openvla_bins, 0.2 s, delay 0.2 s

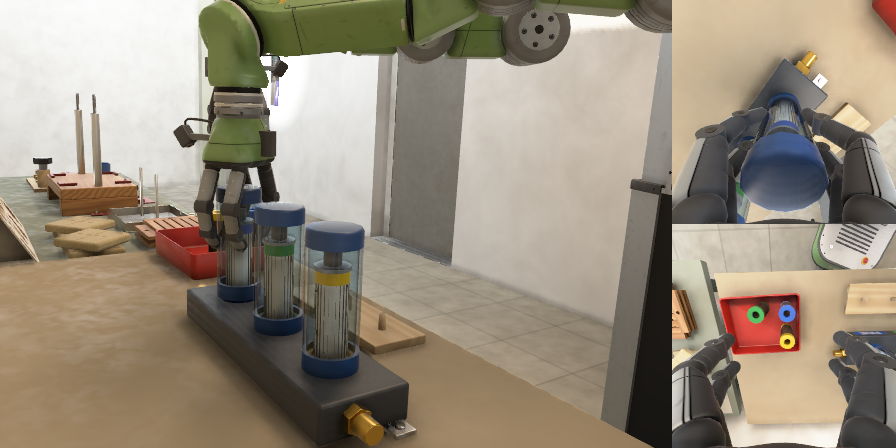R -166 -140 1006, -3 98 21, 53 19 -83, 110, tips 19 -63 147, 18 63 146, -18 63 147, -18 -63 146. L -124 14 762, -3 98 21, 37 -18 91, 35, tips 20 25 145, 18 -26 146, -18 -26 146, -18 26 145. Base. Camera 300, 3 -98 -21

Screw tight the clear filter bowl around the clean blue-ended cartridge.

128 128 128 128 128 128 223 128 128 128 128 128 128 128 128 128 128 128 128 128 129 128 126 209 144 41 128 128 128 128 128 128 128 128 128 128 128 128 128 128 128
